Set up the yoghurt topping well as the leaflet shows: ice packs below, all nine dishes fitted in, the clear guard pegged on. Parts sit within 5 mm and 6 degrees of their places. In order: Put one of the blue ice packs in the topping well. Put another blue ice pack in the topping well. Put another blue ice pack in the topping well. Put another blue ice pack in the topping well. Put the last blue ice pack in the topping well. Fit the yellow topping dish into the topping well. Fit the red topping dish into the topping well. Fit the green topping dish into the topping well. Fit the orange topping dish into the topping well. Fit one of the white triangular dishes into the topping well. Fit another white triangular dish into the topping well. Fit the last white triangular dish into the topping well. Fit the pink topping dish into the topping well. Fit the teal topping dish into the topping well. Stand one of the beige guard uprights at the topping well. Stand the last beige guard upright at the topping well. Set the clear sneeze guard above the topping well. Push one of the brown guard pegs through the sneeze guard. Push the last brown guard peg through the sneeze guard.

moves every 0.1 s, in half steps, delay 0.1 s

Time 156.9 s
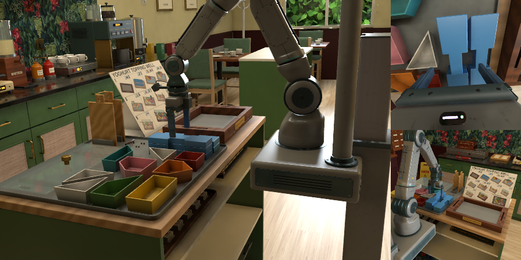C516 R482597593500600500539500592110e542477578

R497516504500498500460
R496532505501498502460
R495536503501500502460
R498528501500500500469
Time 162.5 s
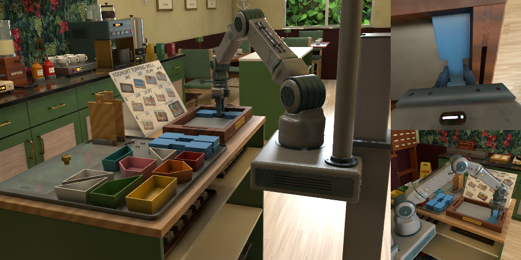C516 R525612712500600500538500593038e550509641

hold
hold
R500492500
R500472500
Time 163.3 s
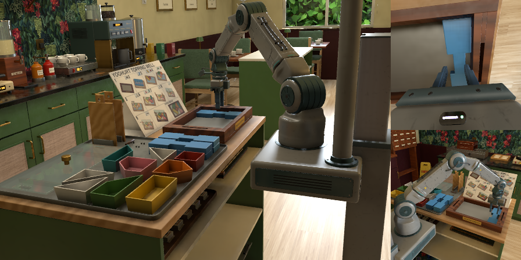C516 R523599706500600500538500593041e551500633

R466494405498500501503
R464500401
R464498401
R464498401
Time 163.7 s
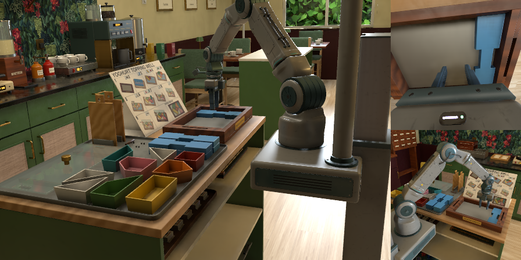C516 R515599685499600500538501593044e549490621

R464500401
R464500401
R464500401
R466500400
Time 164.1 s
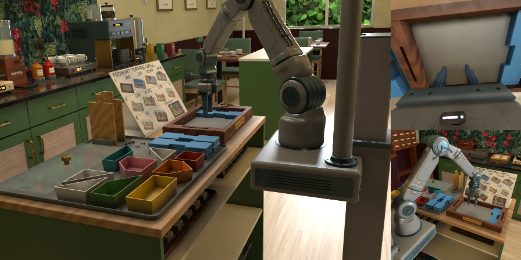C516 R507599664499600500538501593044e547484610

R466500400500500500500
R464500401
R464500401499500498503
R464500401
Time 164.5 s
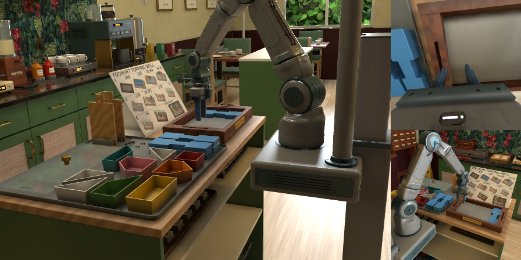C516 R500599642499600500538500593047e546480599

R464500401
R464498401
R467500407
R471502418500500500500
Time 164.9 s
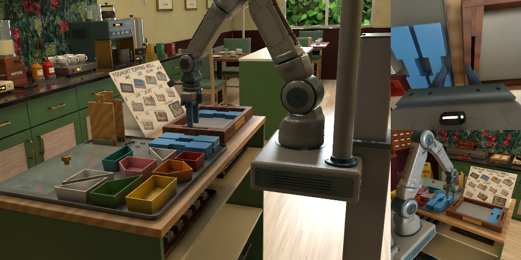C516 R492599621500600500538500593047e544478589

R477508440
R487518466
R495518487
R500508496
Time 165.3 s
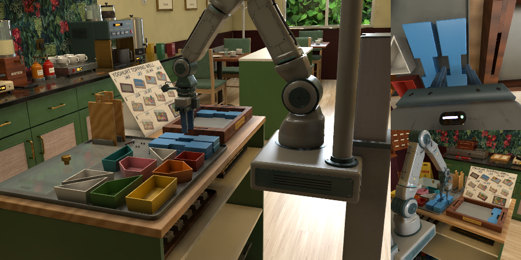C516 R489602612500600500538500592047e541478587

hold
hold
R498500501
hold
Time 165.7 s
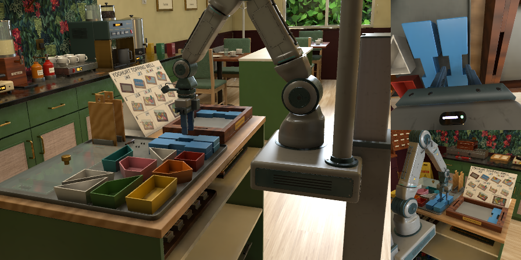C516 R489602612500600500538500593047e541478587

R500502500
R500516500
R501532502
R501534502
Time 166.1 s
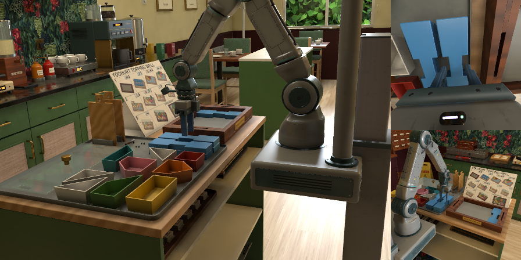C516 R489606612500600500538500593047e539480588

R500526500
R502516499
hold
hold
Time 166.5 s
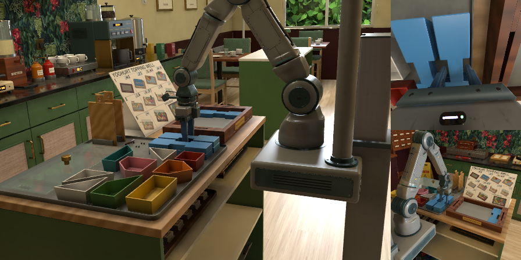C516 R489610612500600500538500593047e537481589

R500500500500500500476
hold
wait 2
R500496500
R500478500
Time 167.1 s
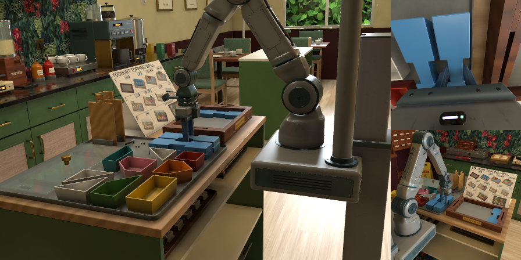C516 R489610612500600500538500593034e537481589

R500456504
R509444527
R520444555
R529464582
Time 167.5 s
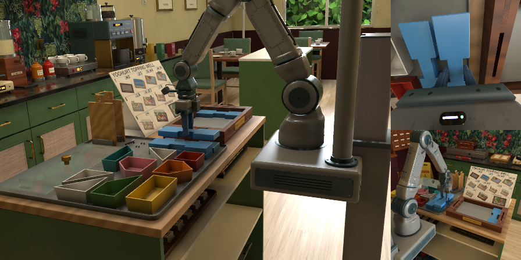C516 R490601616499600500538500593034e544478588

R533486598
R536498603
R536498603
R538498602
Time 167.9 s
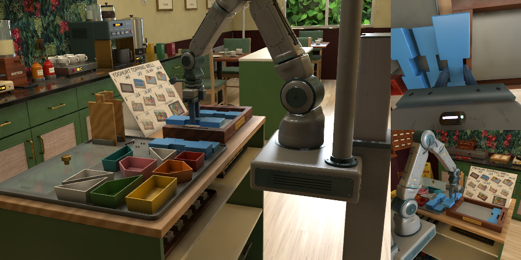C516 R497597637500600499538501593034e546479597

R538498602
R536498603
R536498603
R538498602
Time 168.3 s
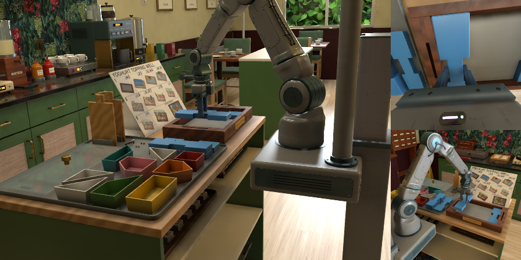C516 R506597659500600500538501593034e547483608

R538498602
R538498602
R535498601
R532498592
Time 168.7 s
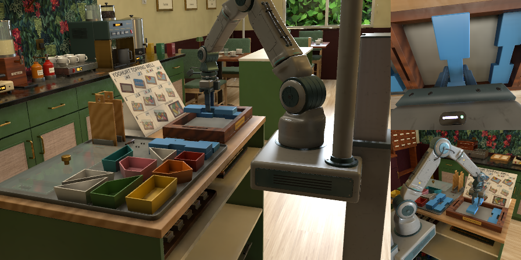C516 R514597681500600500538500593034e548490620

R527502578
R518510552
R509518527
R502512508
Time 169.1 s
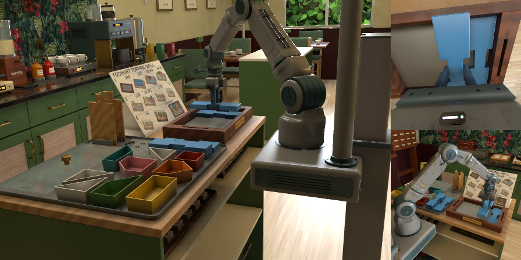C516 R519599696500600500538501593034e549495628

hold
hold
hold
R500508500
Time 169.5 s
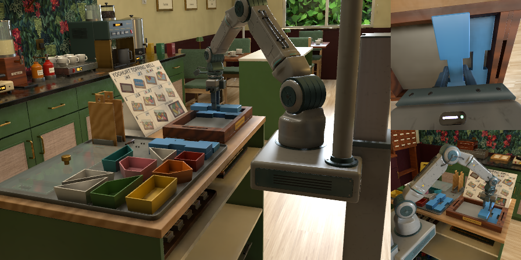C516 R519600696500600500538500593034e549496628

R498520501
R498530501
R500534500
R502534499
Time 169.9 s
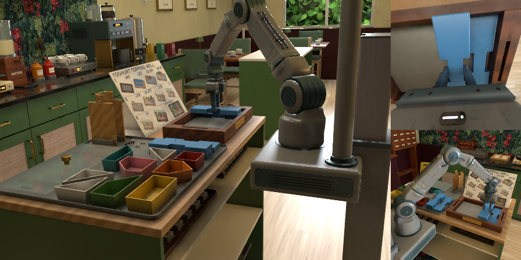C516 R519605697500600500538500593034e548498630

R501530502
R501526502
R501520502
hold
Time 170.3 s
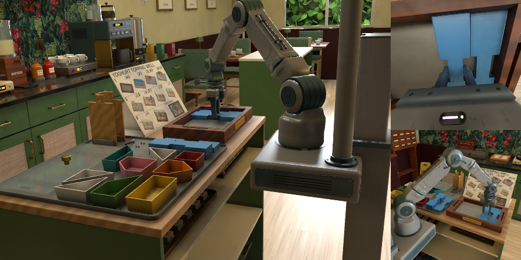C516 R519612697500600500538500593034e547501633

hold
R499500498
hold
R500502500500500500510
R500502500500500500507
hold
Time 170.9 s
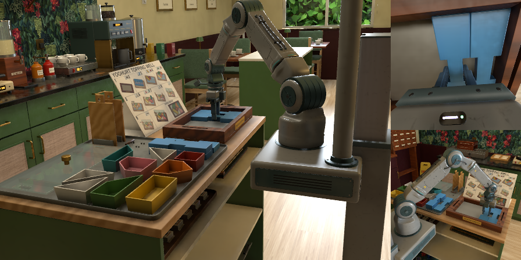C516 R519612697500600500538500593043e547501633

hold
R502496499
R500480500
R497462495
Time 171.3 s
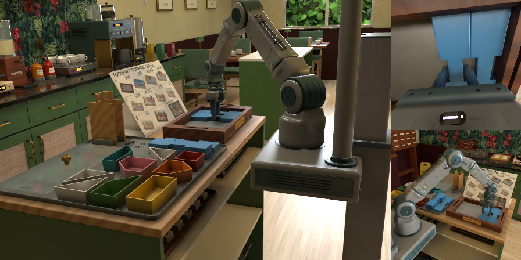C516 R519612697500600500538500593041e547501632

R488452468
R478456437
R469472415
R464488406500500500503
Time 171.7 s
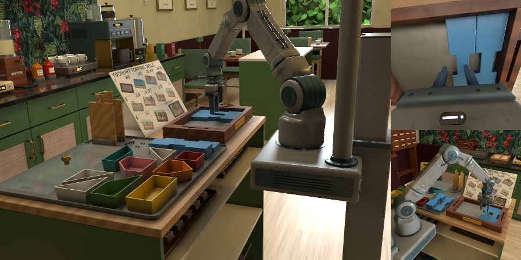C516 R516603688500600500538500593041e547492622

R465496403
R465496403
R464496401
R464496401
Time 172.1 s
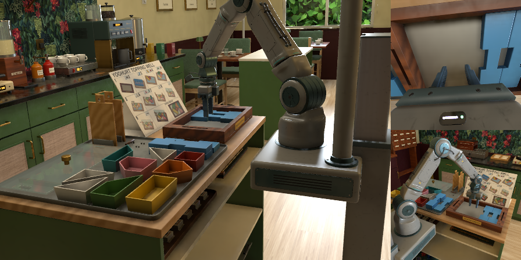C516 R508602667499600500538500593044e545485610

R465496403
R465494403
R465496403
R465496403
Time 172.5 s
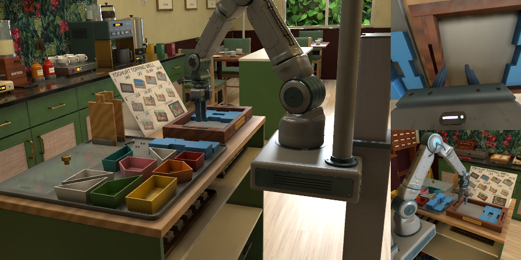C516 R500601645499600500538500593044e544481599

R465496403
R465496403500498500503
R464496401
R464496401
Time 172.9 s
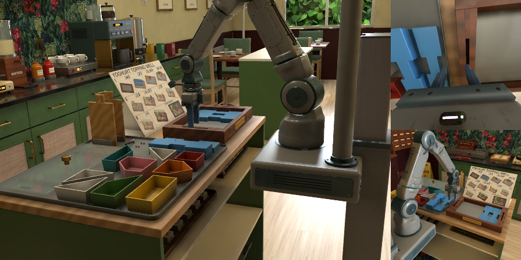C516 R492600624499600501537500593047e543478590

R465496403
R466496405
R468498413
R473502426
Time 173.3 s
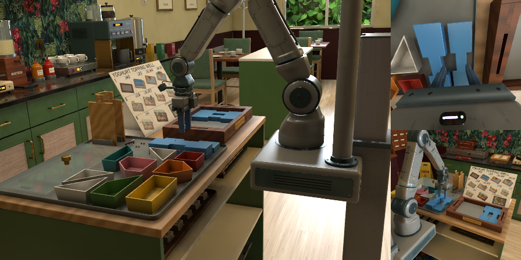C516 R484599603499600501537500593047e541478581

R484512452
R492518477
R497512495
R500504500
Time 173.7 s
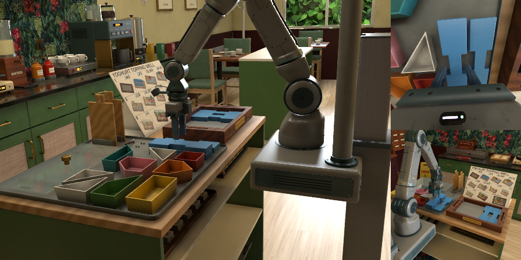C516 R481602594499600500537500593047e538479579

hold
hold
R500516500
R502532499500502500500
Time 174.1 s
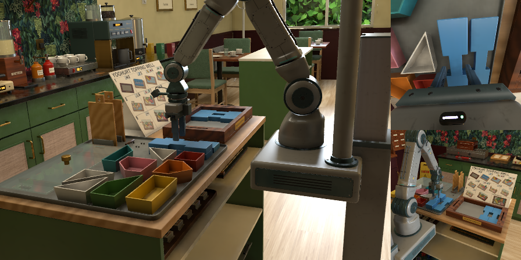C516 R481603594499600500537500593047e537479579

R500536500
R501528502
R501516502
R500506500
